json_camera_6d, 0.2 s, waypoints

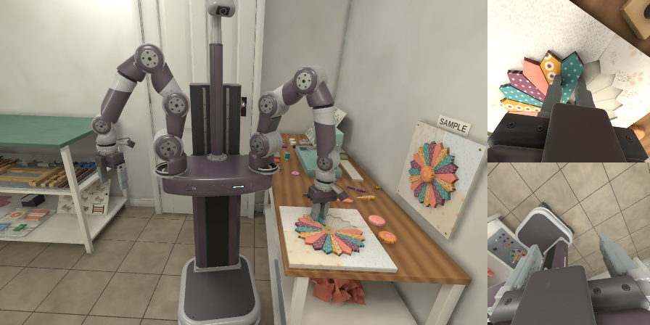R -487 75 955, -3 93 38, -90 -19 39, 94. L 280 200 951, -3 93 38, 96 -8 28, 24. Base. Camera 576, 3 -92 -38
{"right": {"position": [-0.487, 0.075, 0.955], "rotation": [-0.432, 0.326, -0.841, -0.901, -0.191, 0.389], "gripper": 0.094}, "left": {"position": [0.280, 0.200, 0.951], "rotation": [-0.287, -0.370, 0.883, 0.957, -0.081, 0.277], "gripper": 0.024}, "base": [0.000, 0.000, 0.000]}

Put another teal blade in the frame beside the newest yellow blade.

{"right": {"position": [-0.487, 0.075, 0.955], "rotation": [-0.432, 0.325, -0.841, -0.901, -0.190, 0.389], "gripper": 0.094}, "left": {"position": [0.280, 0.200, 0.951], "rotation": [-0.287, -0.370, 0.883, 0.957, -0.081, 0.277], "gripper": 0.040}, "base": [0.000, 0.000, 0.000]}
